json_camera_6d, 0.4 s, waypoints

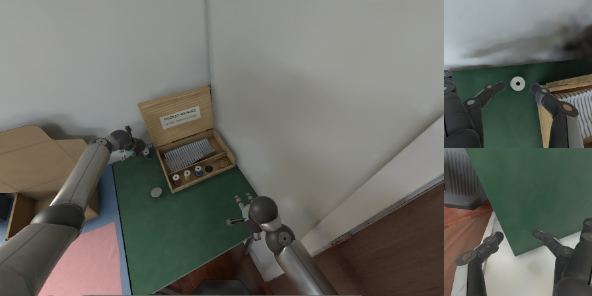R 106 283 710, -3 49 87, -25 -85 47, 50, tips 0 -35 145, 23 103 129, 0 33 146, -23 102 129. L -396 11 940, -4 18 98, 96 -28 9, 43, tips 0 31 145, 23 -103 129, 0 -30 147, -23 -103 129. Base. Head 0 49. Camera 792, 0 -65 -76
{"right": {"position": [0.106, 0.283, 0.710], "rotation": [-0.967, 0.207, -0.147, -0.252, -0.849, 0.465], "gripper": 0.050, "thumb": [0.000, -0.035, 0.145], "index": [0.023, 0.103, 0.129], "middle": [0.000, 0.033, 0.146], "ring": [-0.023, 0.102, 0.129]}, "left": {"position": [-0.396, 0.011, 0.940], "rotation": [-0.293, -0.942, 0.163, 0.955, -0.282, 0.087], "gripper": 0.043, "thumb": [0.000, 0.031, 0.145], "index": [0.023, -0.103, 0.129], "middle": [0.000, -0.030, 0.147], "ring": [-0.023, -0.103, 0.129]}, "base": [0.000, 0.000, 0.000], "head": [0.001, 0.856]}

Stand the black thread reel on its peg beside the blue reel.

{"right": {"position": [0.106, 0.284, 0.710], "rotation": [-0.967, 0.207, -0.147, -0.252, -0.849, 0.465], "gripper": 0.050, "thumb": [0.000, -0.034, 0.145], "index": [0.023, 0.103, 0.129], "middle": [0.000, 0.033, 0.146], "ring": [-0.023, 0.103, 0.129]}, "left": {"position": [-0.397, 0.027, 0.972], "rotation": [-0.296, -0.941, 0.165, 0.954, -0.284, 0.091], "gripper": 0.044, "thumb": [0.000, 0.031, 0.145], "index": [0.023, -0.102, 0.129], "middle": [0.000, -0.030, 0.146], "ring": [-0.023, -0.103, 0.129]}, "base": [0.000, 0.000, 0.000], "head": [-0.002, 0.856]}
